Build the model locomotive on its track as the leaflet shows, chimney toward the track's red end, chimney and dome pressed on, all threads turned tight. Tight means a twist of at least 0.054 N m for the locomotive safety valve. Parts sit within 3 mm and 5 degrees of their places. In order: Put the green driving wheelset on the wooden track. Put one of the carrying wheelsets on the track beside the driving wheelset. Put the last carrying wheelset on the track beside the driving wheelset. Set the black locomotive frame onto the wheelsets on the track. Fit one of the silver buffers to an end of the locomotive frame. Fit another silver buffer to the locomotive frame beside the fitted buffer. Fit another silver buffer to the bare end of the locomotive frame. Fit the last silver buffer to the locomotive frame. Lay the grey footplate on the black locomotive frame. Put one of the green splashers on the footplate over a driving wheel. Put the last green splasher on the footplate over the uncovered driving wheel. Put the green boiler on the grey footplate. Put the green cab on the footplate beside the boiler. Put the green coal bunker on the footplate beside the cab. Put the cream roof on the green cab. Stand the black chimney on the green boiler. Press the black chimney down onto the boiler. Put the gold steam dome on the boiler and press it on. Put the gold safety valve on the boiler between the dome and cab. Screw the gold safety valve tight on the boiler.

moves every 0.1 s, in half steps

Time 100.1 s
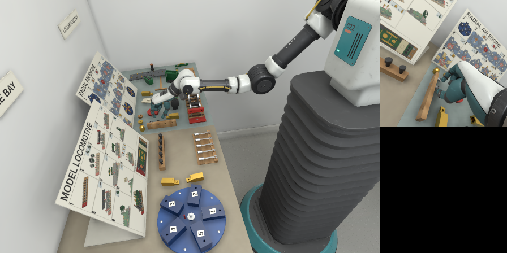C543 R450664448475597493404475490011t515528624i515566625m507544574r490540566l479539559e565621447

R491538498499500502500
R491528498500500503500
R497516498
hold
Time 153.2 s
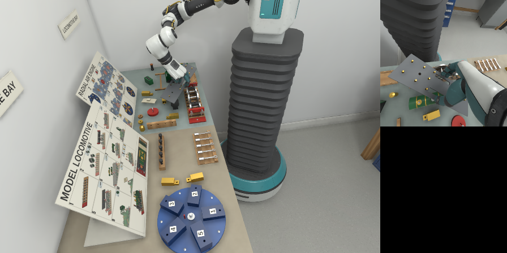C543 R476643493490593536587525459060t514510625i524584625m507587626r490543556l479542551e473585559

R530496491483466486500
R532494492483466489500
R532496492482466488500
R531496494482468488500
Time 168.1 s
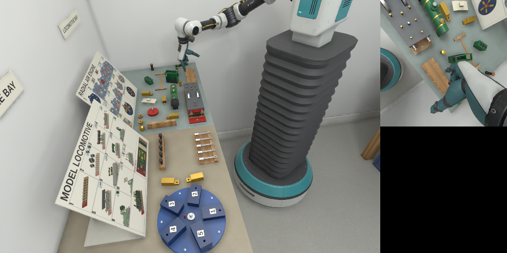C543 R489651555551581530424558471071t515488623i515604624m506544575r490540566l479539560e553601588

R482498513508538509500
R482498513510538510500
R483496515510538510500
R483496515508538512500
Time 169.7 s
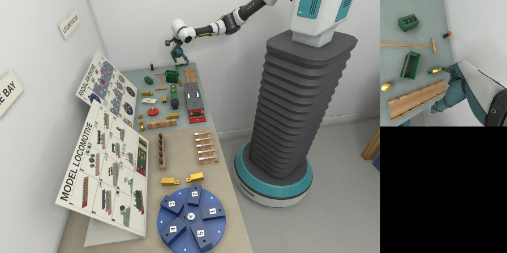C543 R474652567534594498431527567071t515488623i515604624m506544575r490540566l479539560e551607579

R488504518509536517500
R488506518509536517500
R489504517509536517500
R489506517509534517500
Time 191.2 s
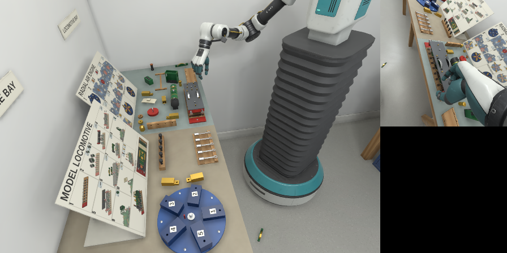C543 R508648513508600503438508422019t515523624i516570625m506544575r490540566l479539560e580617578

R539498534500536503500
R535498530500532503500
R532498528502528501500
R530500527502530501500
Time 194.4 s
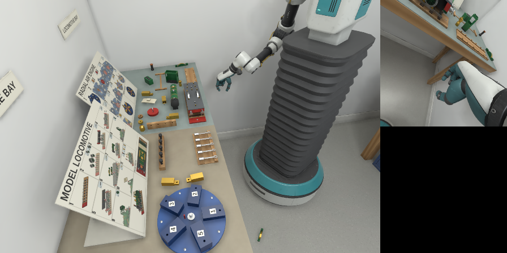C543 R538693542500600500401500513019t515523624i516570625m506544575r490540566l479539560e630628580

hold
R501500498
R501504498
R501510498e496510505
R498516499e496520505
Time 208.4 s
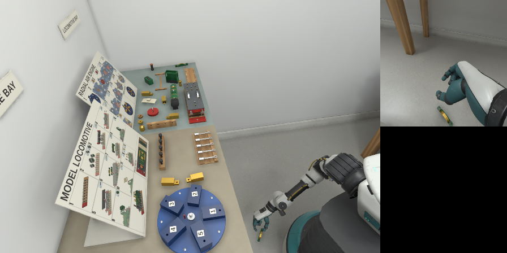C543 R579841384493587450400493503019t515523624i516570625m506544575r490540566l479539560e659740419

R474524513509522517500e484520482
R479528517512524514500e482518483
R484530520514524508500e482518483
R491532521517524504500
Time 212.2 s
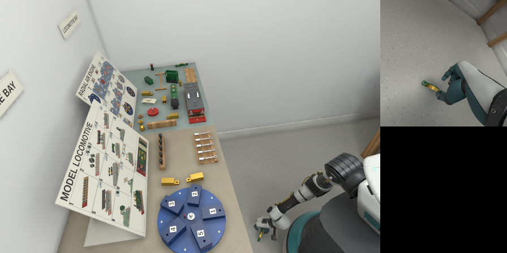C543 R588875394507600496413509549019t515523624i516570625m506544575r490540566l479539560e645754402

R504548498
R505542497
R504532495
R502522497
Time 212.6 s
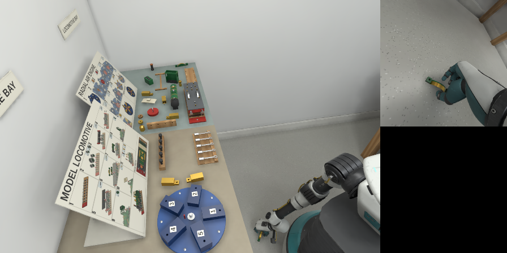C543 R589883394508600496413509549019t515523624i516570625m506544575r490540566l479539560e637758394

R500514500
R502506501
hold
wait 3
Rt500505500i500497500
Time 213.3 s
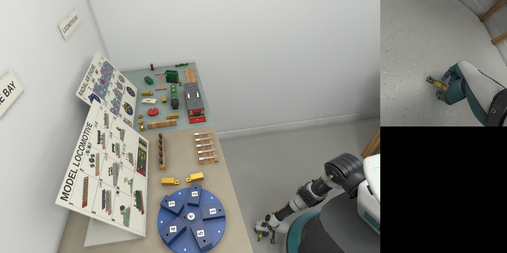C543 R589885394508600496413509549019t515523624i516570625m506544575r490540566l479539560e633758391

hold
hold
Rt500504500i500497500
Ri500497500
Rt500503500
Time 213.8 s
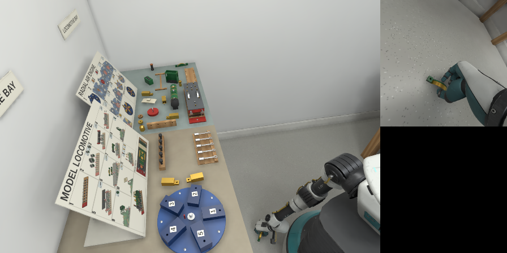C543 R589885394508600496413509549010t515530624i516566625m506544575r490540566l479539560e633758391

Rt500503500i500497500
Rt500503500i500497500
Rt500503500i500497500
Rt500503500i500496500
Rt500504500i500496500
Ri500496500
Rt500503499i500497499m500500499r500500499
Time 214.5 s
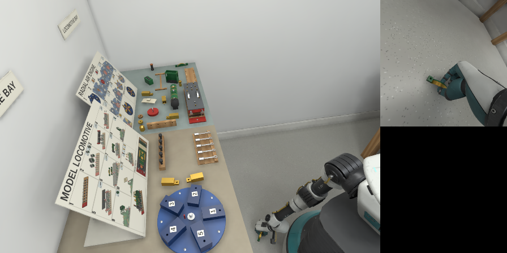C543 R589885394508600496413509549003t515534625i516561626m506544575r490540566l479539560e633758391

Rt501510496i502490496m500500497r500500497l500500498
Rt502517493i503484493
Rt502518493i503483493m500500497r500500497l501500497
Rm500500497r500500497
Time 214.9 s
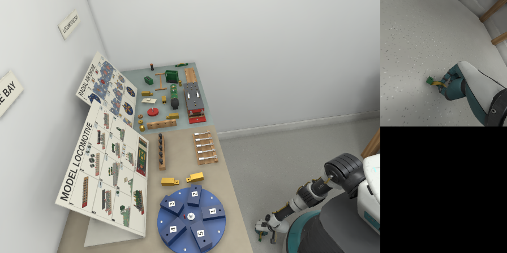C543 R589885394508600496413509549000t516540622i517556623m506544571r490540563l479539557e633758391

Rt501513495m500500497r500500497l501501498
Rt501512496i502487495m500500497r500500497l501500498
Rm500500497r500500497l500500498
Rm500500497l500500498
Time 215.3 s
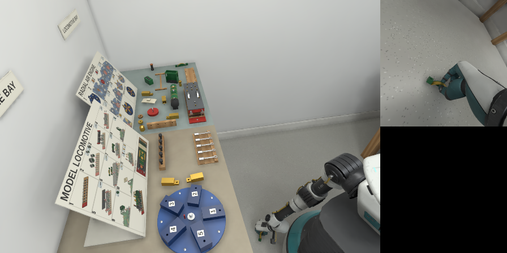C543 R589885394508600496413509549000t516541622i516556624m507544568r490540560l479540555e633758391

R500494500m500500497r500501497l500500498
R500476500
R499456502m500500497l500501498
R498440503
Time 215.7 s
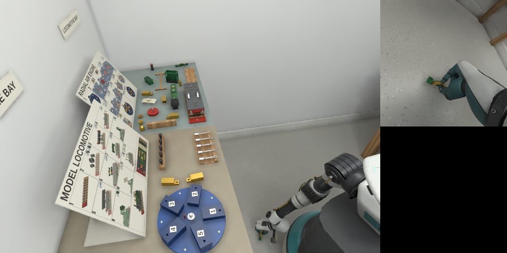C543 R589880394508600496413509549000t516541622i516556624m507544564r490541557l479540552e639757395

R493434502m500501498r499501499
R494442501
R496456502r500501499l500501499
R499476502
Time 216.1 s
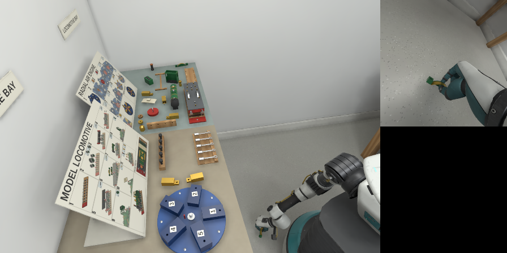C543 R588870395508600496413509549000t516541622i516556624m507545563r490542557l478541551e647753404

hold
Rr500501499
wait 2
R495492506500500503500
R487486513501500508500
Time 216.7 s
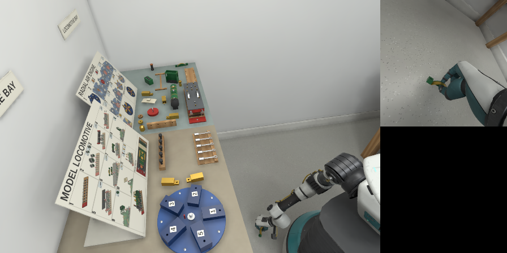C543 R587869396507600496413508549000t516541622i516556624m507545563r490543556l478542551e647752405

R480480522503500515500
R474476526505500519500
R466468529504500524500
R458460533503498528500
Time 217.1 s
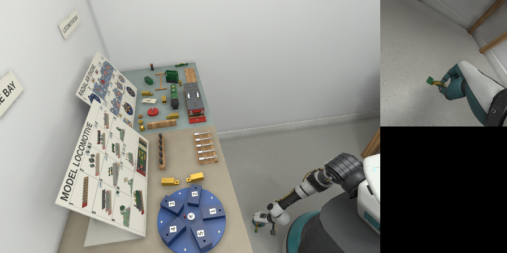C543 R581864401493600498413494549000t516541622i516556624m507545563r490543556l478542551e649751407

R451452533502496532500
R449446528499494533500
R453444521498492532500
R453444517498490529500
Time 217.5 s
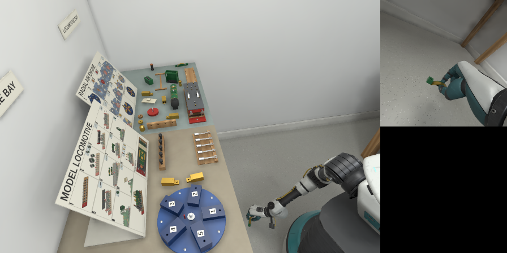C543 R570854406471596497414476545000t516541622i516556624m507545563r490543556l478542551e650748411

R454440509495488529500
R455434502492486529500
R460436499492486527500
R464438494491484524500
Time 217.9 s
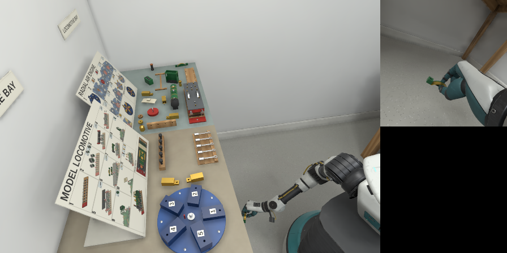C543 R560842406455589488416462538000t516541622i516556624m507545563r490543556l478542551e652746415

R467436487488482521500
R471434482487480520500
R472430475488478518500
R475430470486476517500
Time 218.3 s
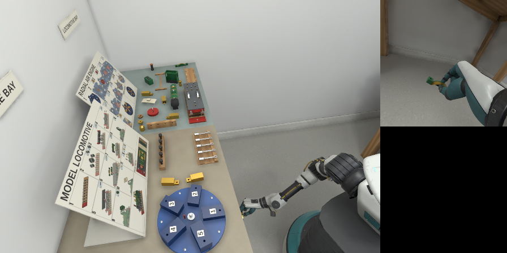C543 R554829402447581473416454529000t516541622i516556624m507545563r490543556l478542551e653743419

R481432467486476512500
R486438466487476507500
R493442464488476506500
R498444460488474503500
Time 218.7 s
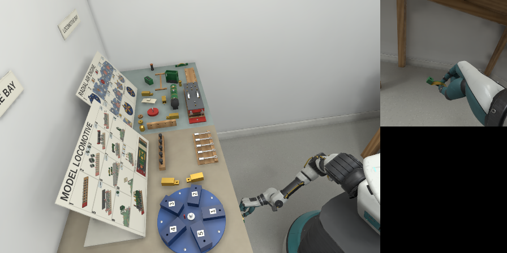C543 R552817394449575457414452519000t516541622i516556624m507545563r490543556l478542551e654739423

R504444457488472498500
R509446456489474494500
R517450457492474491500
R518454458494476488500e508482516
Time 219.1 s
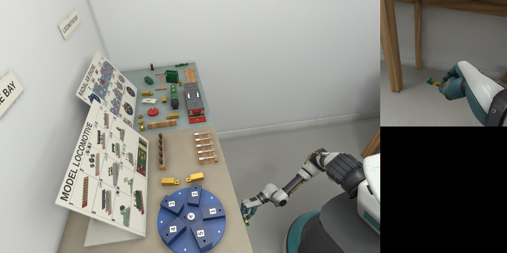C543 R554808385462574444409458505000t516541622i516556624m507545563r490543556l478542551e655735427

R523460462497478485500e506480518
R527464466499482482500t503511496e501474524
R532470472503484480500e503472525
R533472478507488478500
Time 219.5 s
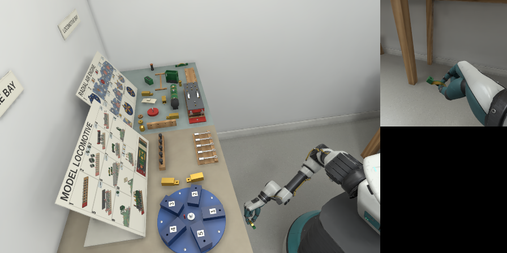C543 R561803378480579441405471493000t516540622i516556624m507545563r490543556l478542551e656731431

R534478486510492475500
R533480493513498474500
R533486503519504477500
R531490512522508479500
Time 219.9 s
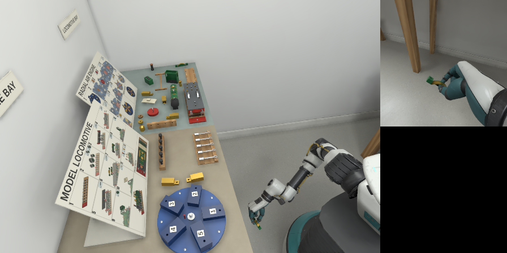C543 R568801378494587451401488491000t516540622i516556624m507545563r490543556l478542551e657725436

R527490521522512482500
R523490529524516483500
R520490536526520487500
R519488541526522490500
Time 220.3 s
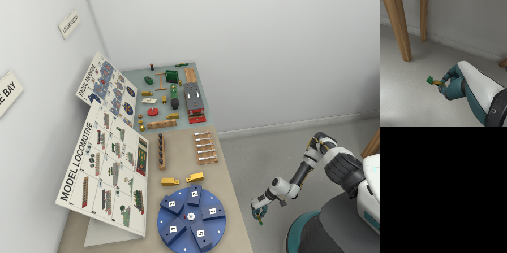C543 R572800385499594467400500502000t516540622i516556624m507545563r490543556l478542551e656718440

R516486544525524494500
R512482546525524497500
R510478549526526500500
R508474550525526504500
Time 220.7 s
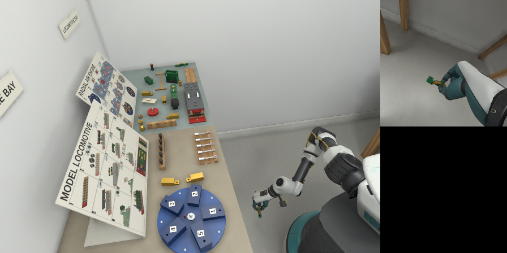C543 R574797395496599484402499519000t517540622i516556624m507545563r490543556l478542551e654711444

R508470550525526507500
R507466549524526509500
R506466543521524509500
R505468535518520509500
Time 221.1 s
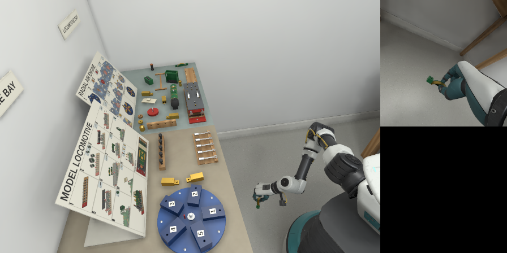C543 R575791405489599500407489535000t517540622i516556624m507545563r490543556l478542551e652706447

R504474524512514507500
R503482515509510505500
R503488510
hold
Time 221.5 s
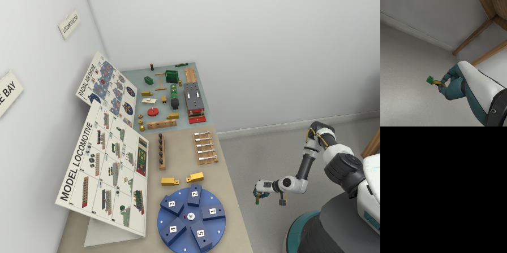C543 R575788409486599506410485540000t517540622i516556624m507545563r490543556l478542551e652705448

hold
R501498498
hold
hold
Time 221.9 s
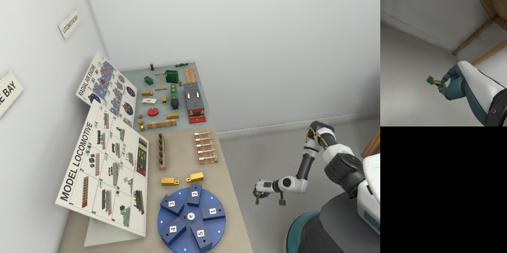C543 R575788409486599506410485540000t517540622i516556624m507545563r490543556l478542551e652704448

hold
R500494500e504502498
R498490499e508502496
R500482497499500502500e514498496
R501474498e522496492
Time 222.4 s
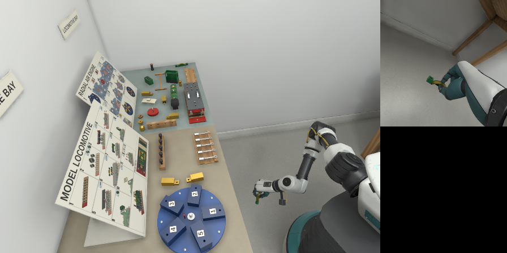C543 R575786408486599506410485540000t517540622i516556624m507545563r490543556l478542551e653705447

R500466500e528494487
R500460500e534494483
R500456500502500501500e537492479
R501450498e532484482
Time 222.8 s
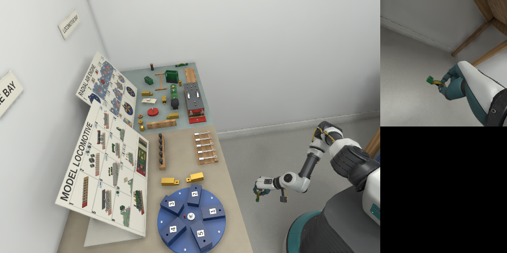C543 R574779408485599506410484540000t517540622i516556624m507545563r490543556l478542551e660703444

R503444500t501511496i503486494e521470493
R500442500e515468497
R500446500e519474489
R501454498e526482480
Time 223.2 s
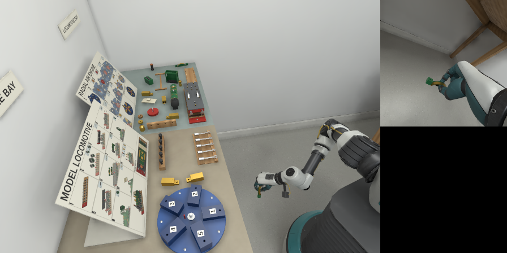C543 R574768408485599506410484540000t516541622i519556624m507545563r490543556l478542551e664698442

R501456498499500502500e525482482
R501456498e521478483
R501454498e517474485
R503454500e515476484
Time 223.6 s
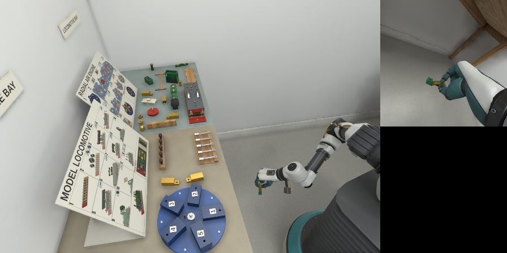C543 R574759408484599506410483540000t516541622i519556624m507545563r490543556l478542551e669694438

R501454498e514474486
R501456498e513474487
R501456498e510472487
R503452500e509468492
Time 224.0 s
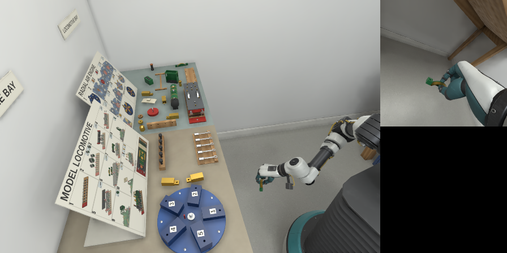C543 R574751408484599506410483540000t516541622i519556624m507545563r490543556l478542551e672689435

R501452498e507468491
R503456500t502512496i500485494e507468491
R501456498e507470491
R500456500e506468492
